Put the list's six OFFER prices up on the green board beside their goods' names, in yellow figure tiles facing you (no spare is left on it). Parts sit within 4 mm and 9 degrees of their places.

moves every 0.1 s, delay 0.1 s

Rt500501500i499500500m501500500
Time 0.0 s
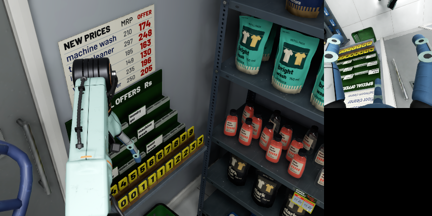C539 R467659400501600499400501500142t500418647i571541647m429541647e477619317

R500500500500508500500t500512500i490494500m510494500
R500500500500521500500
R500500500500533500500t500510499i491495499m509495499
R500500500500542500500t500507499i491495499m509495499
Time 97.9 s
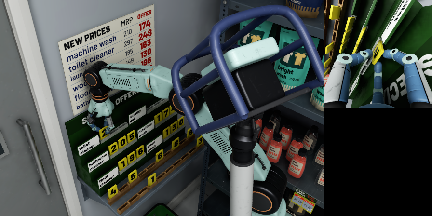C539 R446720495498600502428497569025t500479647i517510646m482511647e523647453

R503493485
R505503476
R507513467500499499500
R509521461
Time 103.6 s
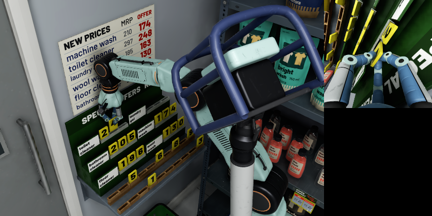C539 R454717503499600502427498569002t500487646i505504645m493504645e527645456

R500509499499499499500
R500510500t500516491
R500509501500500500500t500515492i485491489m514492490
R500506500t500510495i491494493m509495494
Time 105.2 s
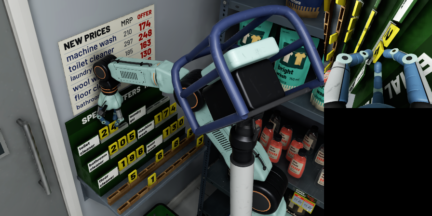C539 R454718503500600502427499568025t500479646i518510647m482510647e527645456

R530502504499500499500
R540510506
R545515507
R547519507
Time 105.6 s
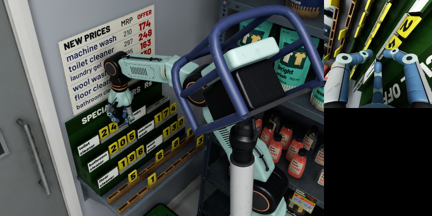C539 R466718505500600501427500568025t500479646i518510647m482510647e535639454

R545520507
R545522508
R545522508
R546523507
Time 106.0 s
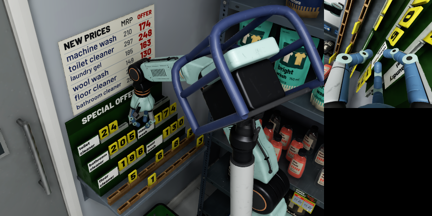C539 R486726508500600500427500568025t500479646i518510647m482510647e545632452

R544524507499501499500
R542524507
R539526506
R531524505
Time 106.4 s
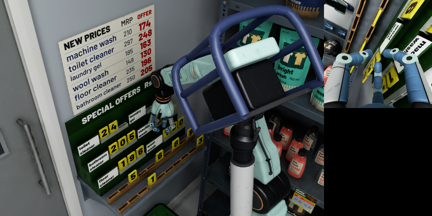C539 R506737512500600499427501569025t500479646i518510647m482510647e552630453

R523521504
R513517502
R504512500
R500506500
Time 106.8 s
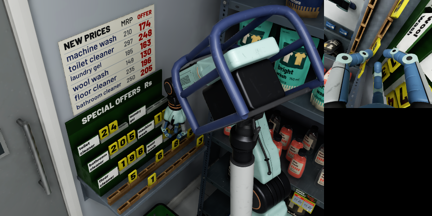C539 R516746513500600499427501569025t500479646i518510647m482510647e553631455

R500501500
hold
hold
R500506500
R500511500
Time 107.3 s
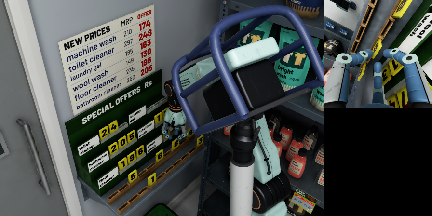C539 R516748513501600499427501569025t500479646i518510647m482510647e553631456

R500513500
R500512500t500504500i496497500m505497500
R500509500
R500505500t500504500i495497500m505497500
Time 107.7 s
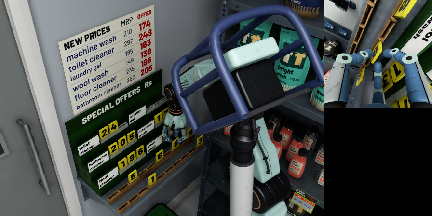C539 R516753513501600499427501569024t500480646i517510647m483510647e551633458

Rt500504501i495498500m505497500
Rt500504500i495498500m505497500
Rt500505500i495497500m505497500
Ri495497500m506497500
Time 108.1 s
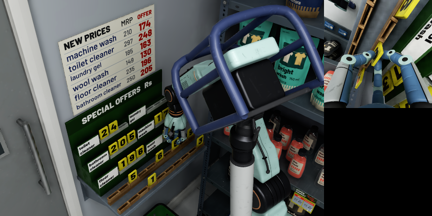C539 R516754513501600499427501569011t500485647i512507647m489506647e551633459

Rt500500499i495497499m501499499
Rt500500499i494496499
R500494500t500508497i494495496m508494495
R499486500t500514494i489493492m514491491
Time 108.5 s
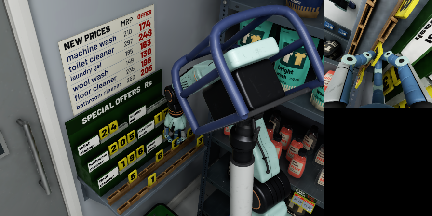C539 R516754513501600499427501569006t500485647i507505647m492505647e551633459

R496474501t500518491i485490488m519488488
R491464503m517489489
R482460503t500516492
R472461502500500501500t500515492m515488489
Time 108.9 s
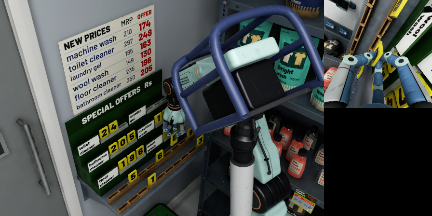C539 R514744514501600500427501569002t500488647i506504646m495505646e553630455

R464465500i485489489
R461469498
R458472496501500500500
R456475495
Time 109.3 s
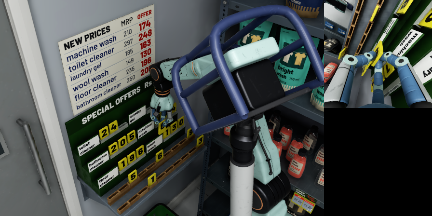C539 R500728514500600500427500569002t500488647i506504646m495504646e551630452

R456477495
R455479495500500501500
R454484496
R455488497
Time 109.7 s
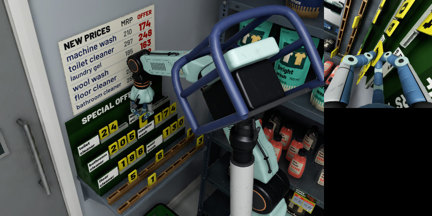C539 R481717512500600501427499569002t500488647i506504646m495504646e543634454

R462495500501500501500i486488489m514487489
R470502502
R482507503
R492508502500499501500
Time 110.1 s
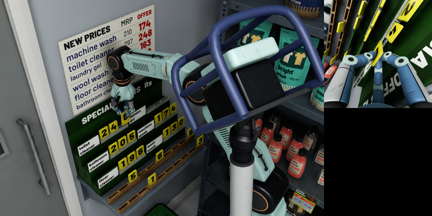C539 R464715511500600502427499569002t500488647i506504646m494504646e533642457

R498505501
R500502501500500501500
hold
hold
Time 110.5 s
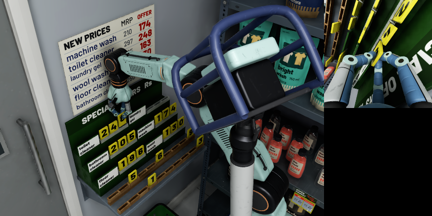C539 R462717512499600502427498568002t500488647i506504646m494504646e531644458

R501501500500501500500t500516491m513487490
R501503501500502499500
R500506501
R499509500
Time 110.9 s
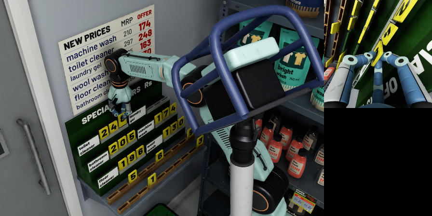C539 R462718512499600502428498569002t500488647i506504646m494504646e531644458

R500510500
R500509500t500512494i490491493m510491493
R500506500500500500500t500504498i496497498m503496498
Rt500499500i501501500m499500500
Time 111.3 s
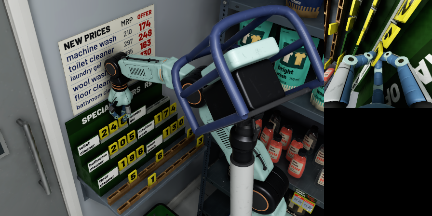C539 R462722512499600502428498570002t500487647i506504646m494504646e531644459

Rt500497500i503502500m497502500
Rt500496500i504502500m496502500
Rt500494499i507503500m491504500
Rt500497499i506503500
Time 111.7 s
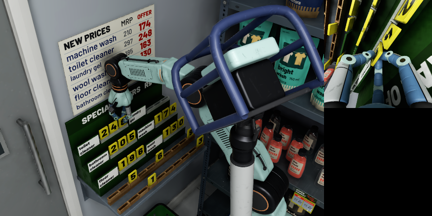C539 R462722512499600502428498570008t500484647i509506646m492506646e531644459

Rt500501500m495502500
R500499500t500498500i505503500m495502500
R500493500t500498500
R500486500
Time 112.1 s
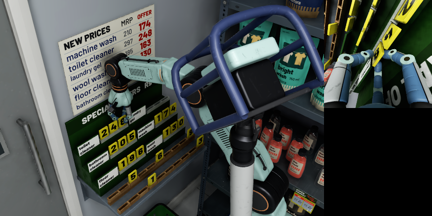C539 R462722512499600502428498570020t500481647i515509646m484509646e531644459

R502483497
R505485493
R511495483499500499500
R517508473
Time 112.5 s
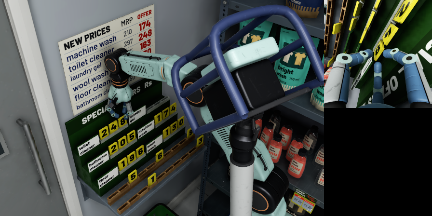C539 R463716511499600502428498570025t500479646i518510646m482510646e533642457

R522518466
R525524463
R526527461499499499500
R525528462
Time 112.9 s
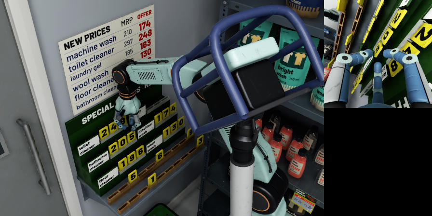C539 R472722497500600502428498570026t500479646i518511646m482510646e541633449

R524529463
R525530463499500500500
R524531464498500500500
R522531467
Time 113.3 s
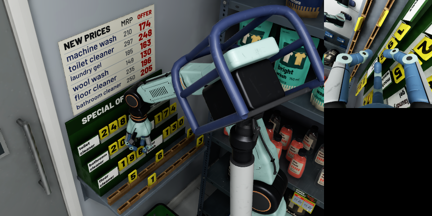C539 R483735480500600501427499569026t500479646i518511646m482510646e548628442

R518530473499499499500
R513527480
R507520489
R503513495
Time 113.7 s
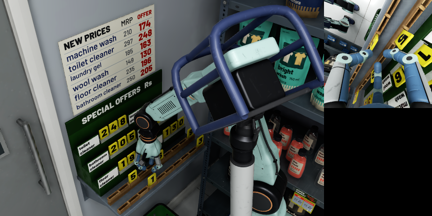C539 R491748469501600500427501568026t500479647i518511646m482510646e549627440

R501506499
hold
hold
hold
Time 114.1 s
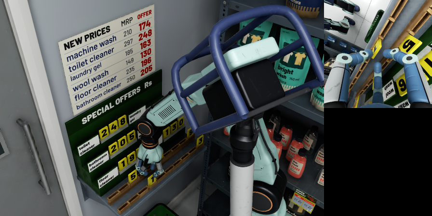C539 R492752467501600500427501568026t500479647i518511646m482510646e547627440

R500506501
R500512501
R500513500
R500511500t500505500i496497500m504498500
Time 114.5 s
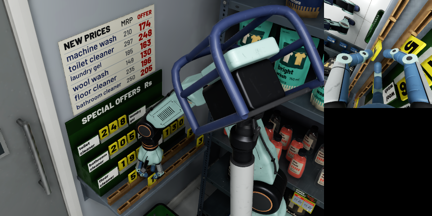C539 R492755468501600500427501568026t500479647i518511646m482510646e546628441

R500509500
R500506500t500505500i496497500m504498500
Rt500505500i496498500m504498500
Rt500505500i496498500m504498500
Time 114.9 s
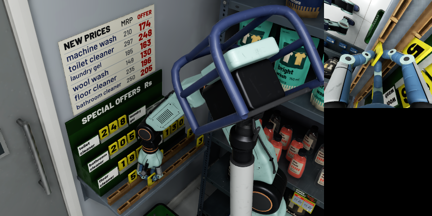C539 R492758467501600500427501568016t500485647i514508647m486508646e543630443

Rt500505500i495498500m504498500
Rt500500499i498498500m504497500
Rt500499500i500500499m505497500
R500499500m505497499
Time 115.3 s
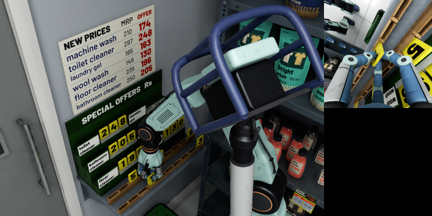C539 R492758467501600500427501568010t500487647i511507647m489507647e543630443

R500493500t500505498i495497497m503498497
R499485501t500511495i488493494m508494494
R497473506t500515492i483490490m513491490
R495463512t500515492i485490490m515490489
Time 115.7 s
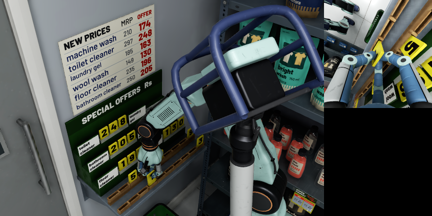C539 R492753468501600500427501568003t500488646i506505645m493505645e545629442

R495460524i487490492
R496463534i488490492
R497467542500501500500m514491491
R499470545
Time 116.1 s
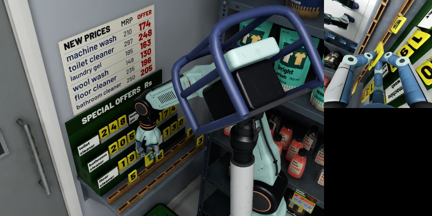C539 R490737480501600499427501568002t500488646i505505645m494505645e551626441

R502474545501500500500
R503476546
R503477548
R503478549501500501500
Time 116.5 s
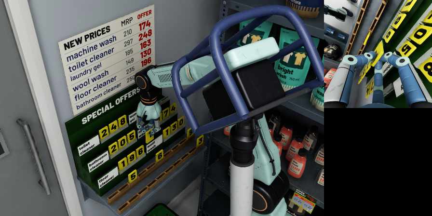C539 R490725500500600500427500569002t500488646i505505645m494505645e550628446

R503480550502500501500
R503482550
R502485550
R500489549501500500500
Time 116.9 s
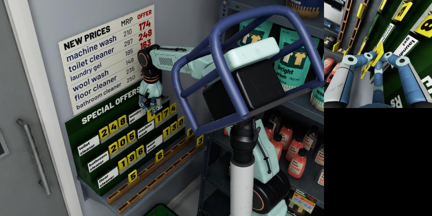C539 R491716522499600501427499569002t500488646i505505645m494505645e547633455

R497496542
R495502533501500501500
R494506521
R496507510
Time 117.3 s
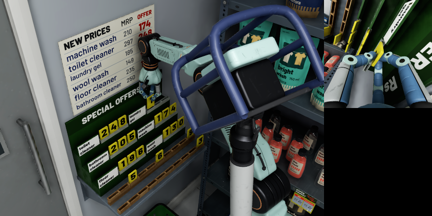C539 R490715539499600501427498569002t500488646i505505645m494505645e542642468

R498505503501500500500
hold
Ri488489491m513490490
hold
hold
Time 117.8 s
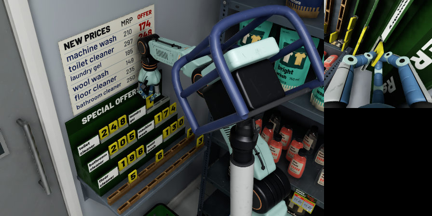C539 R489717540499600502427498569002t500488646i505505645m494505645e541645470

R501502500498499501500
R501504500497498502500
R501506500
R501508500499500501500
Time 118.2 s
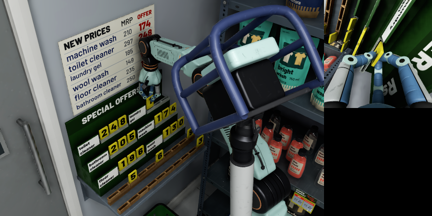C539 R489718540497600499426498568002t500488646i505505645m494505645e542645470

R500509500
R500509500t500511495i491492494m510492494
R500506500t500504498i497497498m503497498
Rt500499500i501501500m499501500
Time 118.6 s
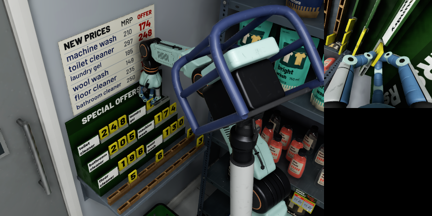C539 R489722540496600498427498568002t500488647i505505645m493505645e542646471

Rt500497500i503502500m497502500
Rt500496500i504502500m496502500
hold
Rt500499500
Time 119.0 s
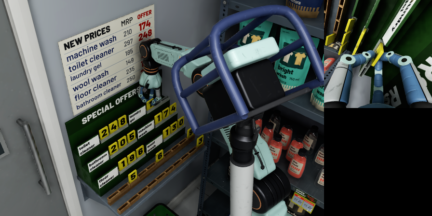C539 R489722540496600499427498568010t500484647i508507645m490507645e541646471

hold
R500499500t500496500i506503501m494503501
R500493500i507503501m494503501
R500486499i507502501m494502501
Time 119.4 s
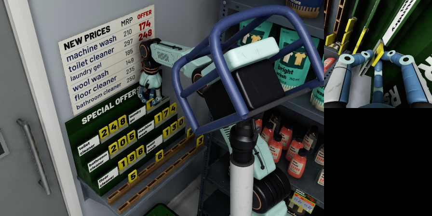C539 R489722540496600499427498568017t500481647i512509646m486509646e541646471

R501483496500500499500i504501501
R502486490
R504498478500500499500
R506510466
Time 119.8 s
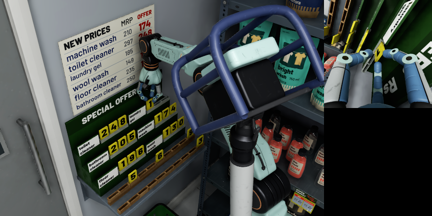C539 R490716537497600499427499568025t500479647i517510647m482510647e542644469

R508520459500500499500i501500500
R509527455
R510531454500501499500
R510531455499501498500
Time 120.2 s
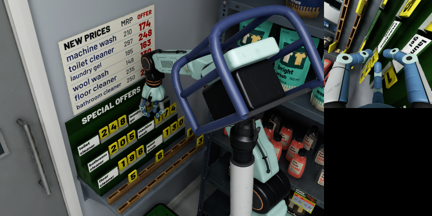C539 R494726519498600499427499568025t500479647i518510647m482510647e547634458

R509532456
R508532459500500499500
R507531466500500499500
R505527476
